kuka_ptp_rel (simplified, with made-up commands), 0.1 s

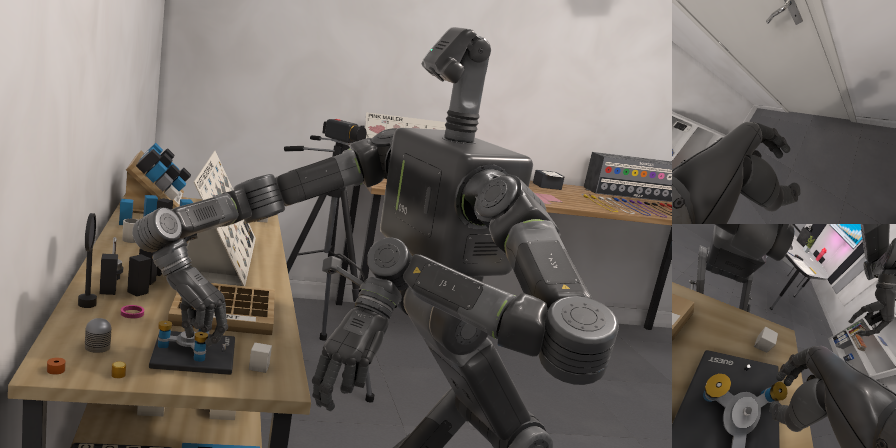R joints 67 10 -67 50 97 -95 -101, 483 -34 68, 0 0 -100, -74 67 0, 30, tips 15 24 124, 23 69 125, 7 69 125, -10 40 66, -22 39 59. L joints 33 69 -46 137 32 -98 92, 359 323 133, 0 0 -100, -81 -59 0, 45, tips 15 -17 124, 24 -77 126, 7 -76 126, -10 -40 66, -22 -39 60. Torso joints 331. Base. Camera 832 1214 690, -42 -87 -27, -91 40 14

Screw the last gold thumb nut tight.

R: PTP_REL {A1 0.16, A2 -0.37, A3 -0.06, A4 -0.78, A5 -0.11, A6 -0.75, A7 -1.50}
R: GRIP(30.2)
L: PTP_REL {A1 0.04, A2 -0.07, A3 -0.02, A4 0.02, A5 -0.02, A6 -0.10, A7 0.00}
L: GRIP(45.1)
